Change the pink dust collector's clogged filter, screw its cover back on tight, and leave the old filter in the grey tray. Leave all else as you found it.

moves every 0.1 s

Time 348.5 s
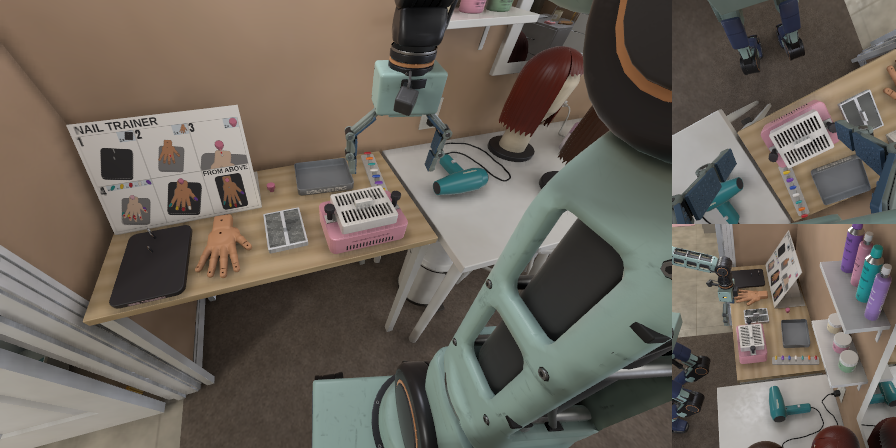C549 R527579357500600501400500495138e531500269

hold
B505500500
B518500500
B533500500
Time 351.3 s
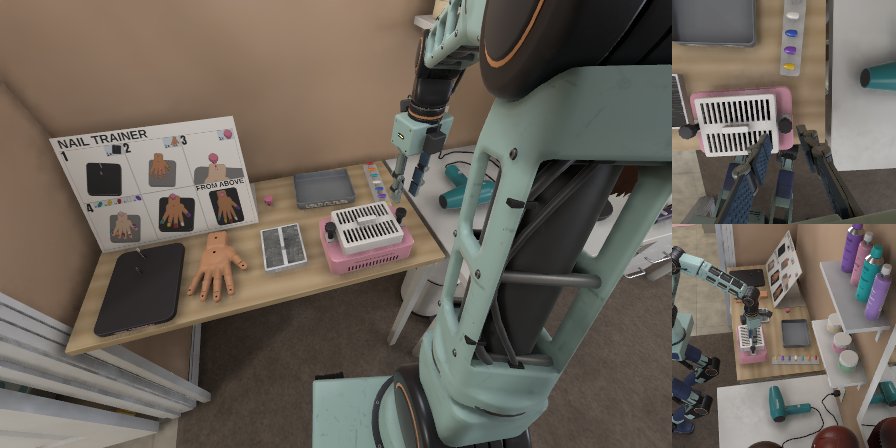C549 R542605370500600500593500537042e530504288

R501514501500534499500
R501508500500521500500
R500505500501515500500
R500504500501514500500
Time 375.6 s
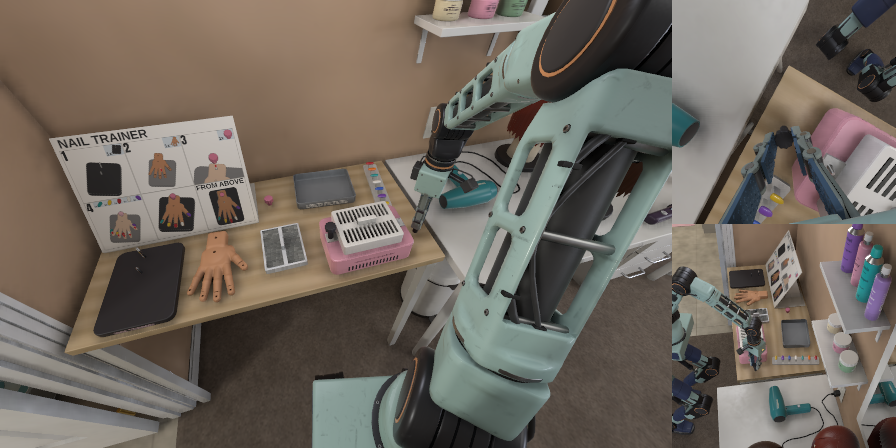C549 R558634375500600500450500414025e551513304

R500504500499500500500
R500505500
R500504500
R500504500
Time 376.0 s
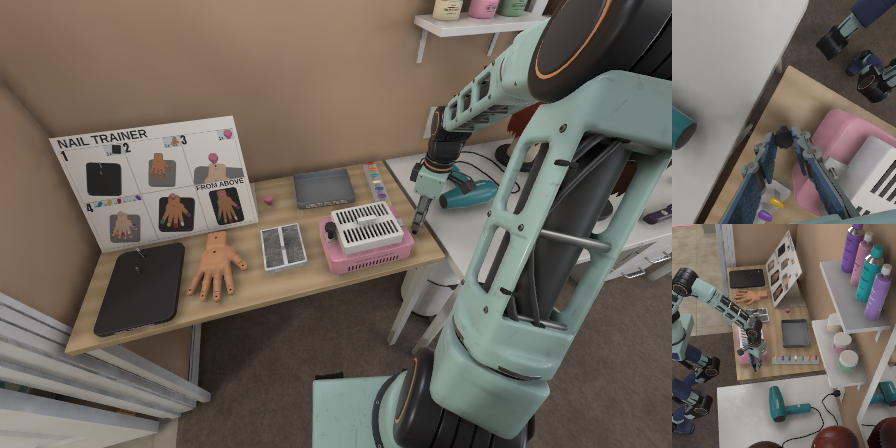C549 R558636375500600500450500414025e551514305

R500505500
R500500500
hold
hold
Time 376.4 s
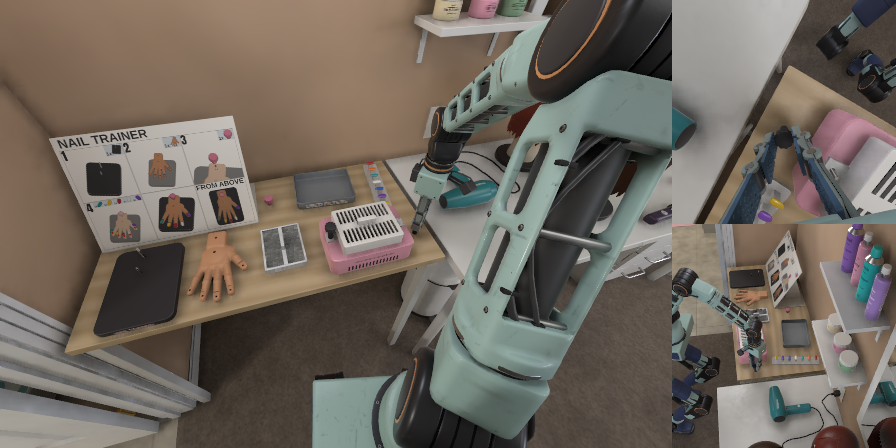C549 R558636375500600500450500414025e551514305

hold
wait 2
R500500500500500500517
hold
hold
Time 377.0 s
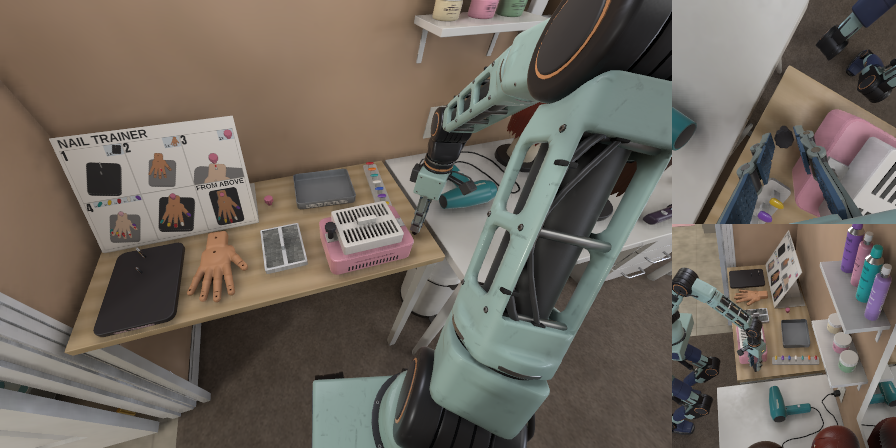C549 R558636375500600500450500414039e551514305

hold
hold
hold
R500489500500507500500
R498476500500516500500
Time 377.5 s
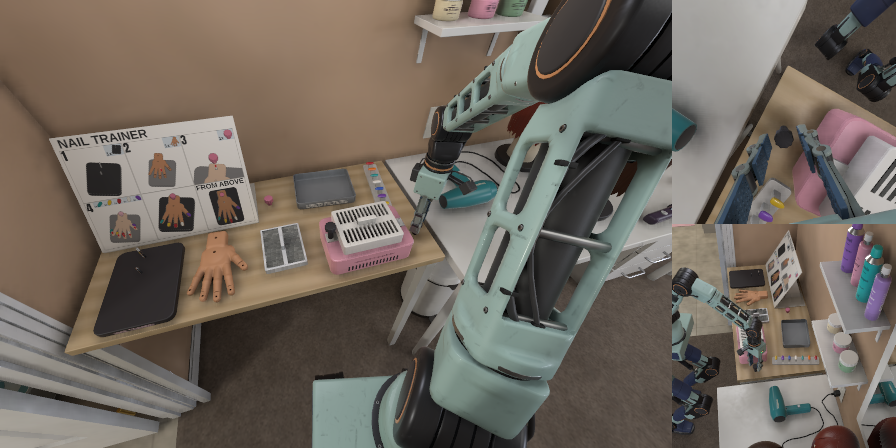C549 R558635374500600499446499416042e550514304

R494467498500532499500
R489465496500547499500
R481465495500553500500
R475469493500555500500
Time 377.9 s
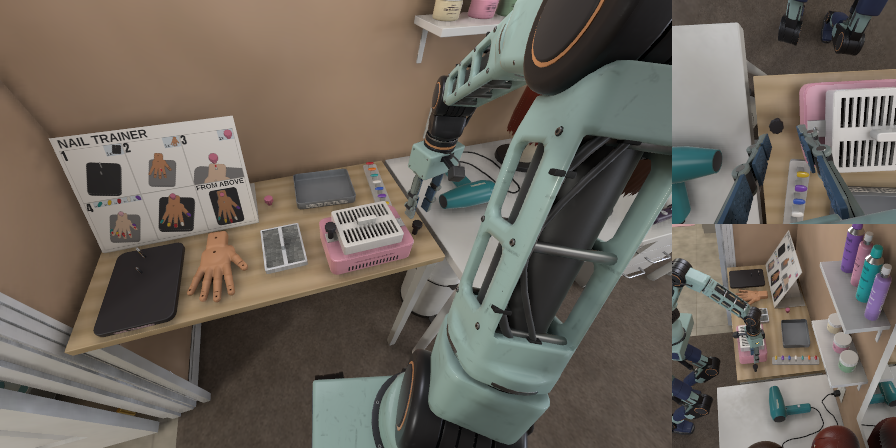C549 R553620373500600501407500462042e543508297

R470474491499555500500
R467478490499555500500
R465482490499555500500
R464485489500555500500
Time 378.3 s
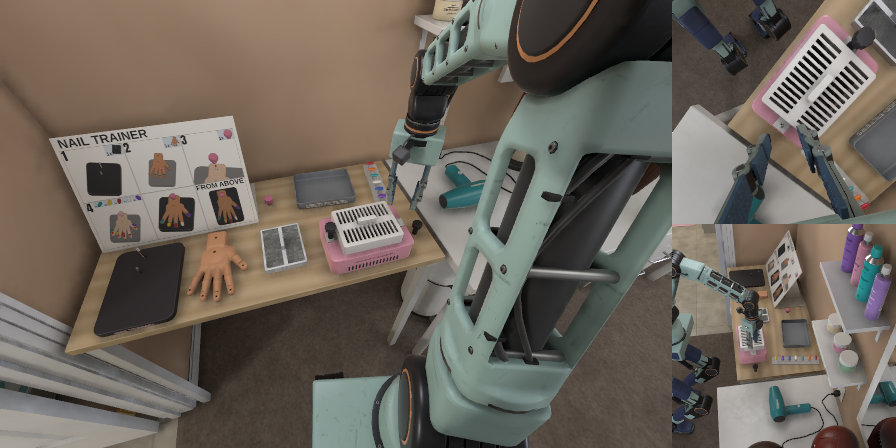C549 R539610369500600500410500543042e535505289

R463487489500556499500
R462490489499556500500
R461493489499555500500
R461495488500555500500
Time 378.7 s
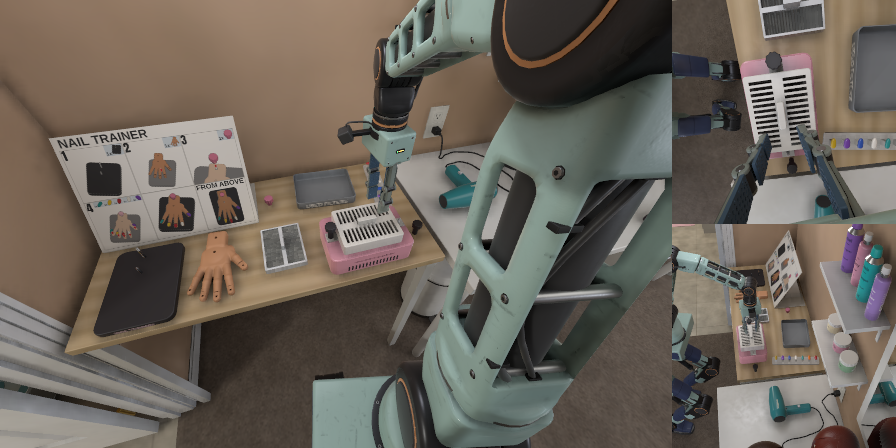C549 R522605364500600500471500596042e530503283

R461498488500555500500
R461501489500555500500
R461505489500556500500
R465508489500552500500
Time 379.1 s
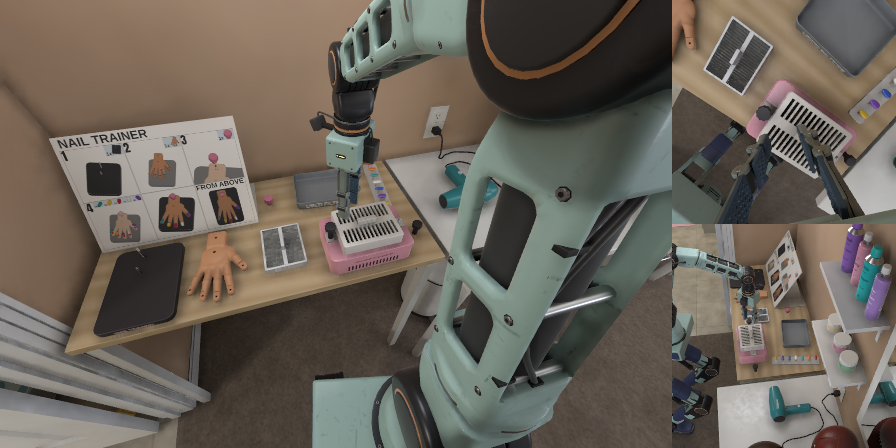C549 R505605360501600500550500586042e526502281

R478508493500536500500
R491505498500517500500
R498503499500509501500
R499502499500507501500
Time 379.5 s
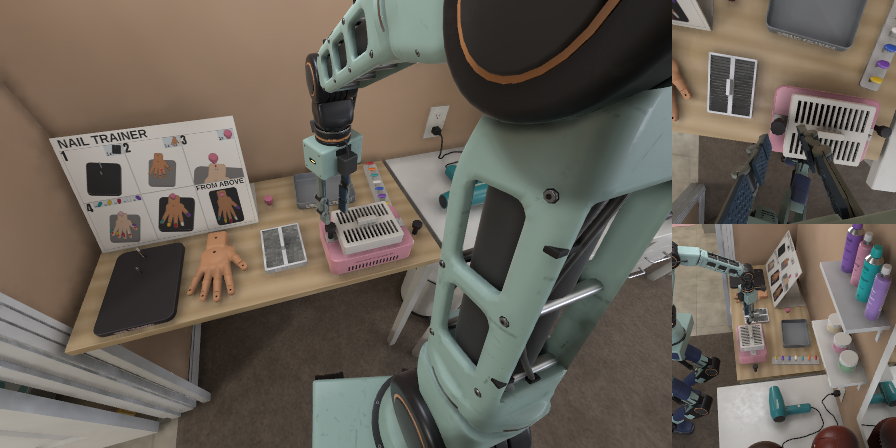C549 R499608358500600500578500563042e524503282

R499502500500507500500
R498503500500507500500
R498503500500507500500
R499502499500508500500
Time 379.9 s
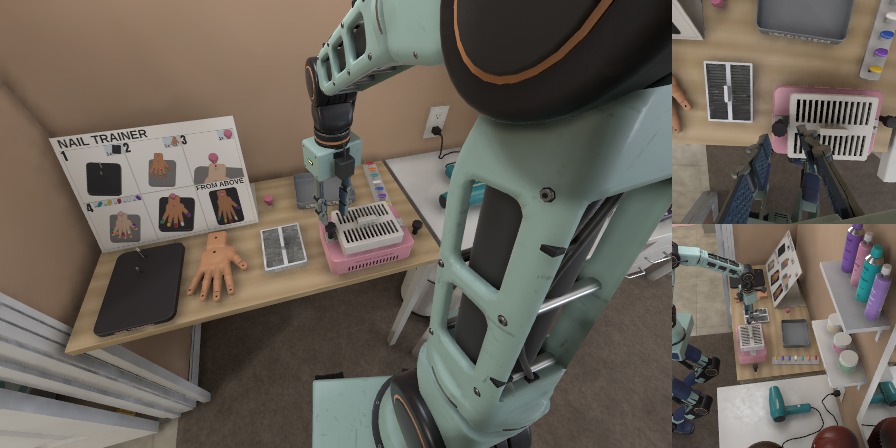C549 R498609358500600500584500554042e524503282

R498502499500507500500
R498503499500507500500
R498504499500507500500e493501499
R499503500500507500500e485501496
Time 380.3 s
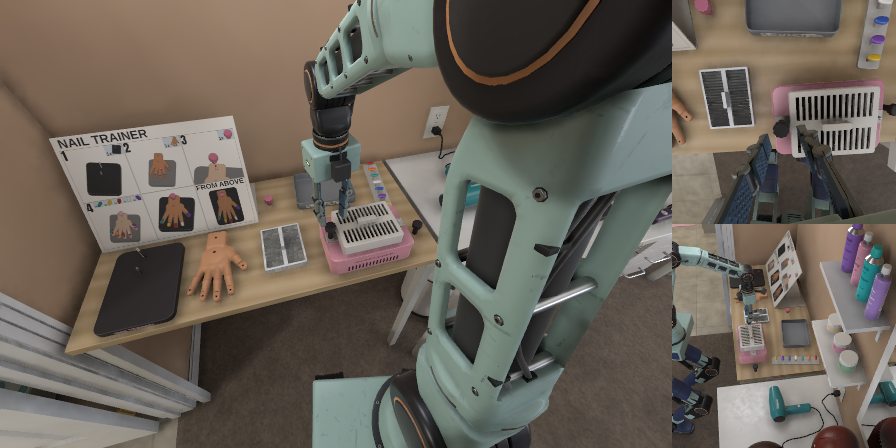C549 R498610357500600500590500544042e523503282

R498503499500507500500e480501495
R498503499500508500500e479501495
R499501500501507499500e480502494
hold
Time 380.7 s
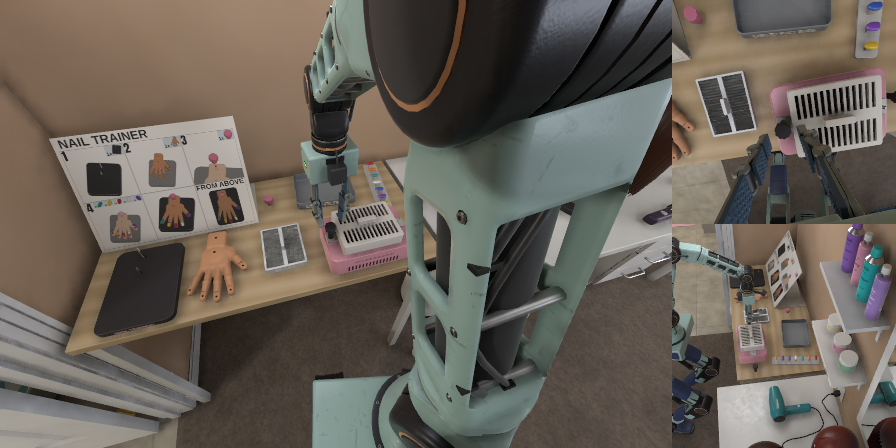C549 R497611357500600500594500534042e514504280

R500499500500501500500
hold
hold
R499508501500499500500
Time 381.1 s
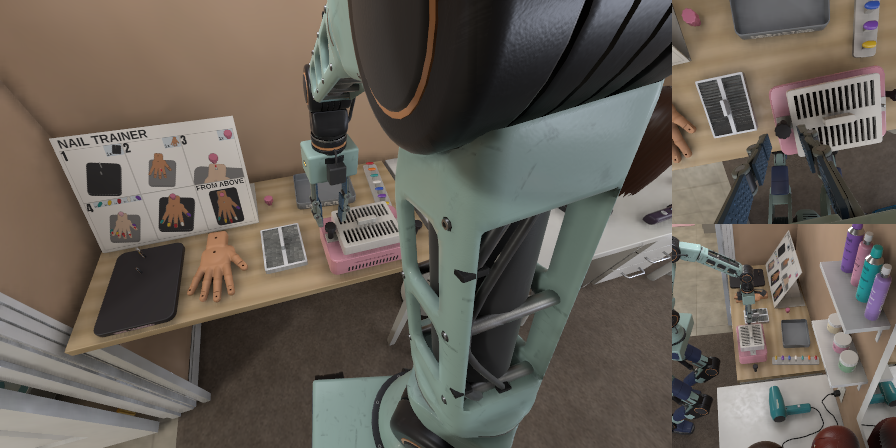C549 R497611357500600500594500533042e513504279

R499516501500497500500
R499518500500496500500
R500516500500497500500
R500509500
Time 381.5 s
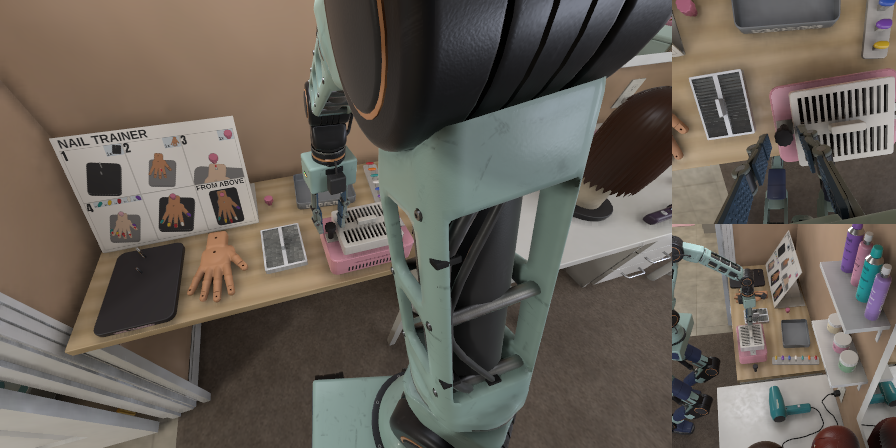C549 R497618357500600500593500537042e511505282

hold
hold
R500500500501500500479
hold
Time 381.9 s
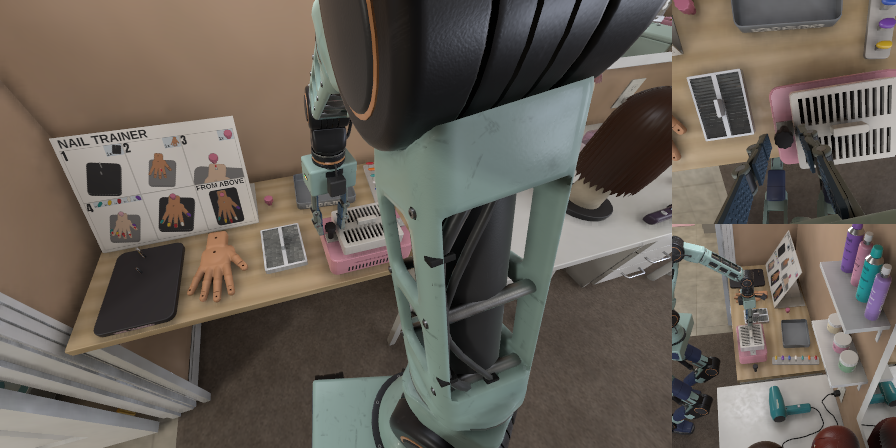C549 R497619357500600500593500537042e511505282

hold
hold
hold
hold
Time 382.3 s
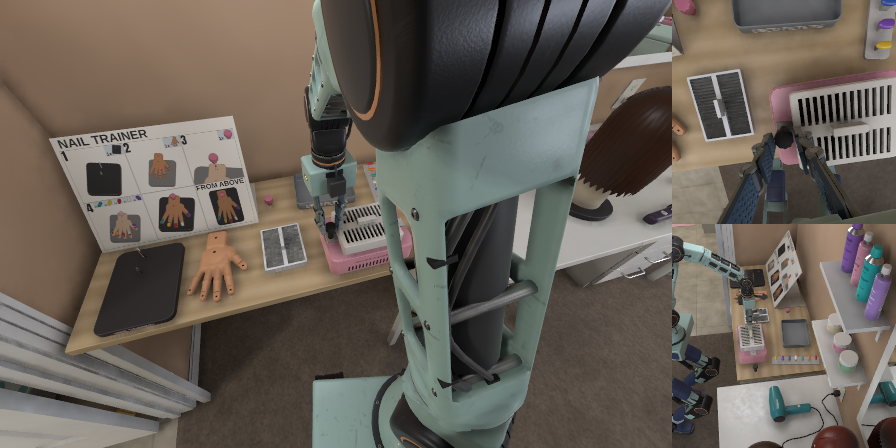C549 R497619357500600500593500537026e511505282

hold
hold
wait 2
R500500500499483500500
R500500500499465500500
